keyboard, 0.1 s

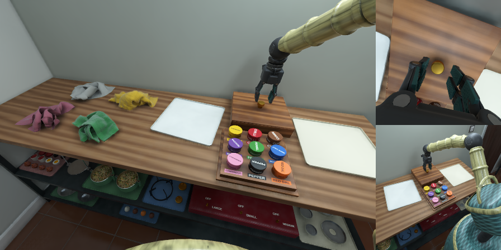R 378 440 713, 0 100 0, 97 0 -23, 53. Base. Head 1 41. Camera 1382, 0 66 75, 100 0 0

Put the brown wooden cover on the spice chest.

> f8
